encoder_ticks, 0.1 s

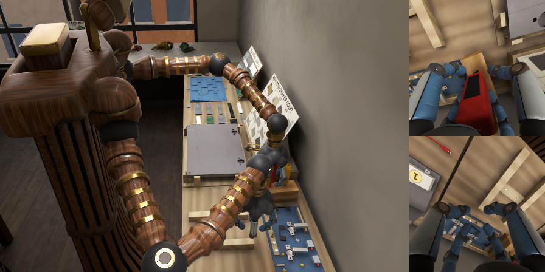R joints 83 74 -93 127 76 -97 -27, 504 -414 170, 0 1 -100, 34 94 1, 50, tips 0 -35 179, 35 0 179, 0 35 179, -34 0 179. L joints 3 91 -106 79 94 -74 5, 679 -147 140, 0 0 -100, -35 94 0, 75, tips 0 47 179, 47 0 179, 0 -48 178, -47 0 179. Torso joints 401. Base. Camera 181 -1121 1097, 17 80 -57, 98 -21 -1
2997,2894,989,3491,2908,949,1741,50,0,-35,179,35,0,179,0,35,179,-34,0,179,2088,3084,838,2947,3117,1207,2105,75,0,47,179,47,0,179,0,-48,178,-47,0,179,401,0,0,2048

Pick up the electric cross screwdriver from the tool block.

2997,2894,989,3491,2908,949,1741,50,0,-34,178,36,0,179,0,35,179,-34,0,179,2088,3084,838,2946,3117,1207,2105,66,0,43,179,43,0,179,0,-44,178,-43,0,179,401,0,0,2048
